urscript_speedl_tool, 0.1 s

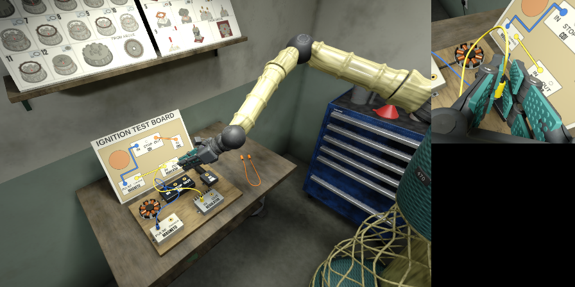R -140 593 650, -81 58 7, 9 0 100, 11. Camera 803, -2 61 79, 100 3 0

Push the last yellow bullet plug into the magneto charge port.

speedl(in_tool([-0.005, -0.149, 0.025, -0.72, 0.52, 0.41]), a=5)
rq_move(254)
